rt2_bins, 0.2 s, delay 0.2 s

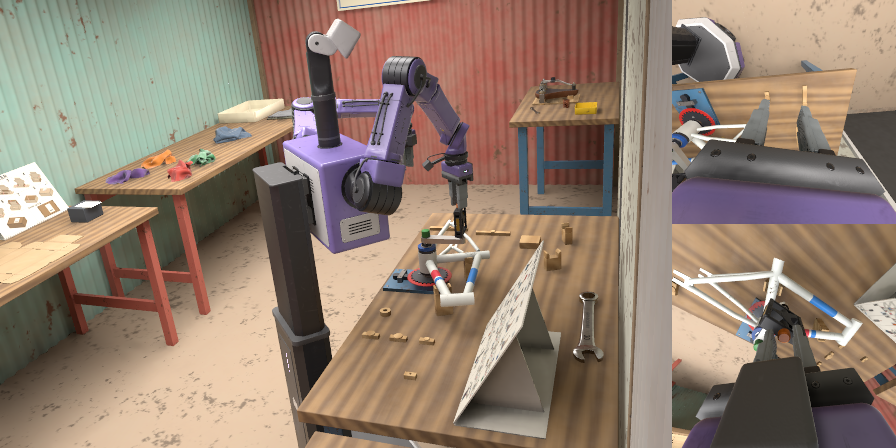R 414 -38 278, 0 0 -100, 3 -100 0, 26. L 471 418 281, 0 0 -100, 86 51 0, 40. Base. Camera -494 -1598 933, 29 89 -35, 92 -36 -13

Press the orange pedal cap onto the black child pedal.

0 128 128 128 128 128 128 203 128 128 128 128 128 128 145 128 128 128
